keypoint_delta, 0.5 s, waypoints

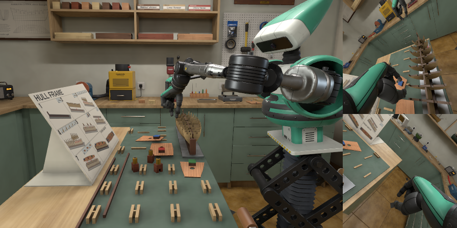R 6 162 1413, 0 100 0, -98 0 -21, 4, tips 15 33 124, 16 61 125, 6 44 74, -10 40 66, -21 39 60. L 13 197 996, -1 100 1, 49 1 -87, 13, tips 15 -27 124, 15 -66 125, 6 -43 74, -10 -40 66, -21 -39 60. Base. Camera 335, 0 19 98, 100 -1 0

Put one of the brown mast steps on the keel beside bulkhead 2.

R500500500496500499504500501t500500500i500500500m500500500r500500499l500500500 L465526310514501504487501493t500500500i499499500m500500499r500500500l500500500 B500500500
